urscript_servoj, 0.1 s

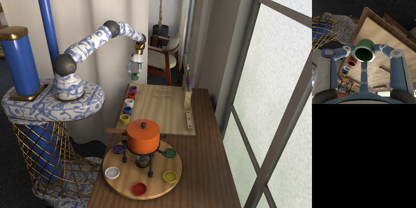R joints -54 63 10 57 -10 77 62, 349 462 110, -13 -25 -96, 99 0 -13, 50, tips 0 -33 146, 28 16 146, -29 17 146. Torso joints 577. Base. Camera 555 -1045 840, -2 84 -54, 100 6 5
servoj([-0.9398, 1.0955, 0.1709, 1.0008, -0.1691, 1.3396, 1.0907])
rq_move(165)
set_thumb([0.000, -0.033, 0.146])
set_index([0.028, 0.016, 0.146])
set_middle([-0.029, 0.017, 0.146])
set_torso([0.577])
set_base([0.000, 0.000, 0.0000])

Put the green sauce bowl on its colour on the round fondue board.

servoj([-0.9413, 1.0962, 0.1709, 0.9946, -0.1685, 1.3477, 1.0912])
rq_move(191)
set_thumb([0.000, -0.021, 0.142])
set_index([0.013, 0.008, 0.141])
set_middle([-0.014, 0.007, 0.140])
set_base([0.000, 0.000, -0.0001])
